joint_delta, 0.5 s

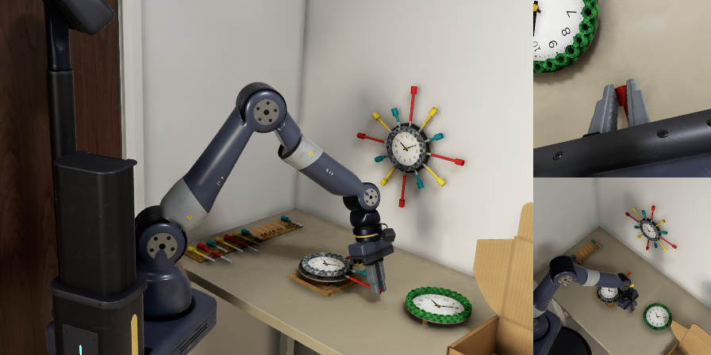R joints 52 42 84 -23 47 75, 324 -445 843, -12 -30 -95, -93 38 0, 14. Torso joints 432. Camera -1163 -767 1607, 88 37 -31, 40 -92 4

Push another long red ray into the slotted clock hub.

R495497505504502502496
